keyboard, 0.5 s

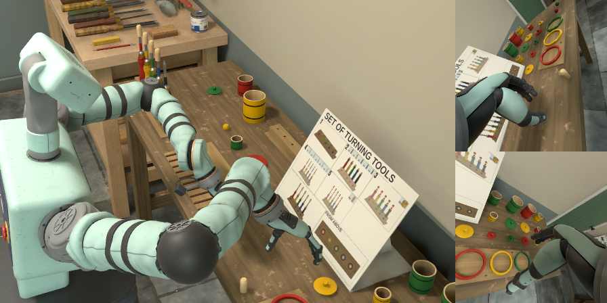R 132 881 876, 0 100 0, 96 0 -27, 81, tips 13 -10 103, 18 89 104, 3 90 105. L -2 1020 1117, -1 100 0, -92 -1 39, 31, tips 13 -17 105, 20 -62 105, 5 -61 105. Base. Camera 1146, 0 58 81, 100 0 0

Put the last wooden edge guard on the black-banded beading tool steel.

L> d32 f38 s93 e18
